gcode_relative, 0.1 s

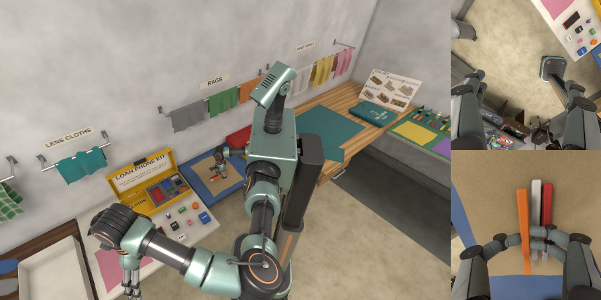R 350 -324 804, -1 0 -100, 70 -72 -1, 9, tips 0 -14 129, 12 12 131, -12 12 131. L 374 521 1396, 0 0 -100, 0 -100 0, 126, tips 0 75 145, 12 -74 147, -12 -74 147. Base. Camera 88 717 2072, 15 -71 -69, -98 -18 -3

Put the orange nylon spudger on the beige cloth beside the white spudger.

T1 G91 G1 X0.7 Y0.9 Z-2.7 A0.0 B0.0 C0.0 S0.0
